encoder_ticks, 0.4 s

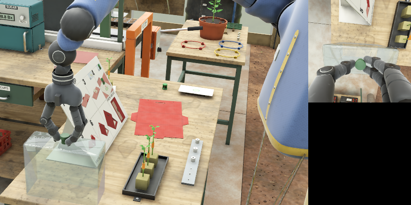R joints 115 -2 -125 86 -55 27 5, 796 155 209, 0 0 -100, -99 12 0, 20, tips 0 -22 177, 15 20 179, -15 19 178. Torso joints 784. Base. Camera 507 1308 879, 2 -91 -42, -100 -5 7
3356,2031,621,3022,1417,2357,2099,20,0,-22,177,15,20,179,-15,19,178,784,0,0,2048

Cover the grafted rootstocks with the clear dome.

3364,2032,625,3023,1412,2364,2098,4,0,-14,174,15,13,177,-15,14,176,784,0,0,2048
